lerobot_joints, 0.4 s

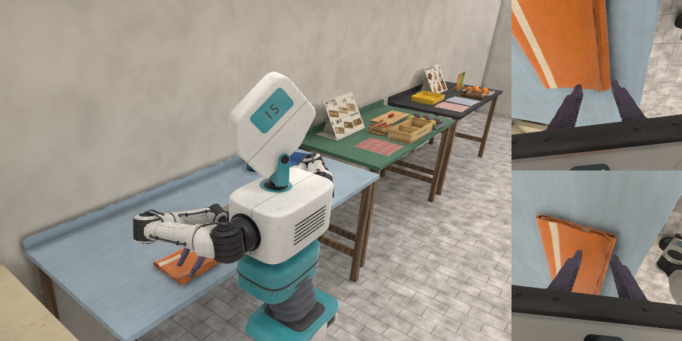R joints 77 56 -101 127 -122 52 -11, 402 -119 851, 28 36 -89, -96 3 -29, 57. L joints 80 12 -103 107 62 -102 9, 407 91 851, 28 37 -88, -96 3 -29, 56. Torso joints 378. Base. Camera -653 986 1880, 58 -71 -41, -77 -64 3
{"right_j1.pos": 76.8, "right_j2.pos": 56.1, "right_j3.pos": -101.4, "right_j4.pos": 127.3, "right_j5.pos": -122.3, "right_j6.pos": 52.2, "right_j7.pos": -11.5, "right_grip.pos": 44, "left_j1.pos": 80.3, "left_j2.pos": 12.4, "left_j3.pos": -103.4, "left_j4.pos": 107.1, "left_j5.pos": 62.3, "left_j6.pos": -102.4, "left_j7.pos": 8.8, "left_grip.pos": 44, "t1.pos": 377.6, "forward.pos": 0.0, "left.pos": 0.0, "turn_left.pos": 0.0}

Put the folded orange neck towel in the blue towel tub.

{"right_j1.pos": 73.4, "right_j2.pos": 54.7, "right_j3.pos": -102.4, "right_j4.pos": 124.8, "right_j5.pos": -126.4, "right_j6.pos": 50.0, "right_j7.pos": -10.7, "right_grip.pos": 44, "left_j1.pos": 78.2, "left_j2.pos": 12.1, "left_j3.pos": -105.8, "left_j4.pos": 105.0, "left_j5.pos": 59.6, "left_j6.pos": -99.6, "left_j7.pos": 8.6, "left_grip.pos": 44, "t1.pos": 377.6, "forward.pos": 0.2, "left.pos": 0.0, "turn_left.pos": 0.0}
